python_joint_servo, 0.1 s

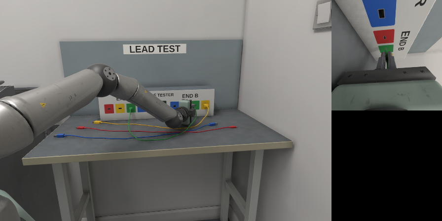R joints -18 72 -29 63 0 -43 -62, 922 69 66, 99 15 0, 0 0 100, 7. Torso joints 425. Camera 13 -432 334, 78 57 -27, 59 -81 -2
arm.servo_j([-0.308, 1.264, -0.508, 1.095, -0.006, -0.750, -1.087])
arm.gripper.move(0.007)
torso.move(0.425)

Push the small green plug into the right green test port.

arm.servo_j([-0.266, 1.292, -0.503, 1.022, -0.063, -0.730, -1.044])
arm.gripper.move(0.000)
